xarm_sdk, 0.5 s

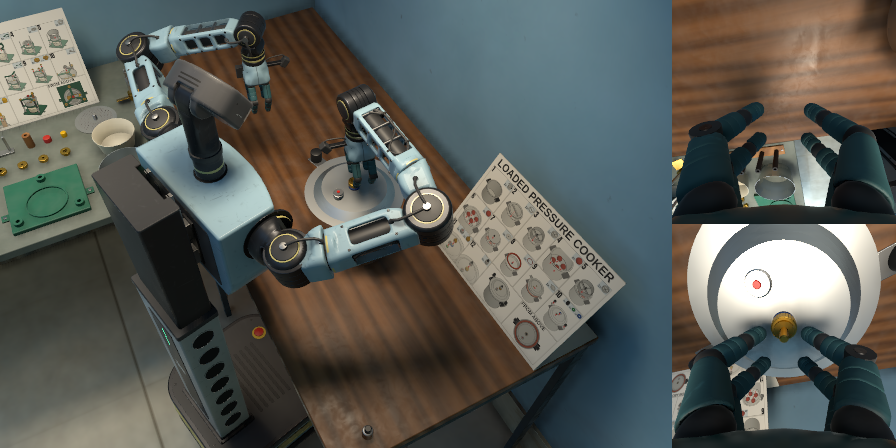R 391 -86 237, 7 -4 -100, 46 89 0, 34, tips 19 -25 131, 19 25 131, -19 23 130, -19 -23 131. L 364 296 233, 0 0 -100, -41 -91 0, 39, tips 18 28 131, 19 -28 131, -19 -27 131, -19 27 131. Base. Camera -290 -797 1282, 40 47 -78, 76 -65 0
right.set_servo_cartesian([391.2, -86.5, 236.8, -179.9, 4.4, 152.6])
right.set_gripper_position(257)
right.move_thumb(19.1, -25.1, 130.9)
right.move_index(18.6, 24.9, 130.5)
right.move_middle(-18.6, 23.2, 130.1)
right.move_ring(-18.6, -22.9, 130.7)
left.set_servo_cartesian([363.5, 295.6, 232.7, -179.9, 0.2, -24.0])
left.set_gripper_position(300)
left.move_thumb(18.0, 27.7, 131.3)
left.move_index(18.6, -27.9, 131.0)
left.move_middle(-18.6, -27.5, 131.2)
left.move_ring(-18.6, 27.3, 130.9)
base.move(0.0, 0.0, 0.0)

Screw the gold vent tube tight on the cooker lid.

right.set_servo_cartesian([387.7, -65.1, 238.0, -179.8, 4.6, 225.7])
right.move_thumb(19.0, -24.6, 130.4)
right.move_index(18.6, 25.2, 130.5)
right.move_middle(-18.6, 25.3, 130.9)
right.move_ring(-18.6, -25.3, 130.5)
left.set_servo_cartesian([363.6, 295.5, 232.8, -179.8, 0.2, -24.0])
left.set_gripper_position(301)
left.move_index(18.6, -27.6, 131.0)
left.move_middle(-18.6, -27.3, 131.2)
left.move_ring(-18.6, 27.2, 131.2)
base.move(0.2, -0.1, 0.0)
